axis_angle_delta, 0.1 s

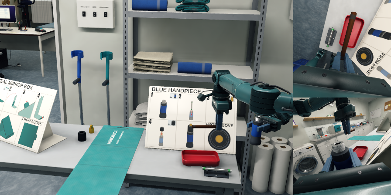R 433 -82 147, 43 90 0, 90 -43 0, 42. L 551 70 183, -1 0 -100, 48 -88 -1, 12. Base. Camera 207 1359 745, 44 -84 -32, -88 -47 1

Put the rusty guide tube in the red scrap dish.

right position: 0.0 0.0 0.1; gripper: 3.2
left position: 2.1 -1.5 -3.9; rotation: -0.06 -0.26 -0.96 2.5; gripper: 0.0
